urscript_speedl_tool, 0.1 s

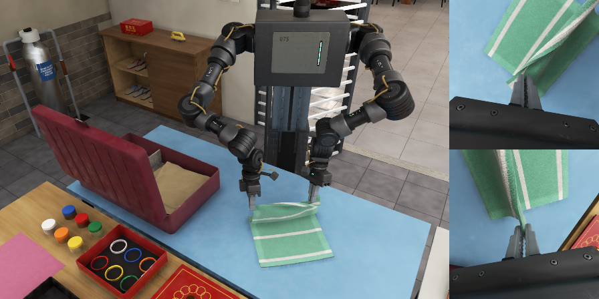R 75 968 979, 3 98 -21, 12 -21 -97, 6. L 306 958 1005, -12 95 -30, -53 20 83, 3. Base. Camera 1104, -2 58 81, 100 3 0

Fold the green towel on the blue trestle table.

speedl(in_tool([0.000, 0.024, 0.019, 0.00, 0.00, 0.00]), a=5) # right
rq_move(238) # right
speedl(in_tool([0.005, -0.016, 0.025, 0.00, 0.00, 0.00]), a=5) # left
rq_move(247) # left
set_base([0.000, 0.000, 0.00])
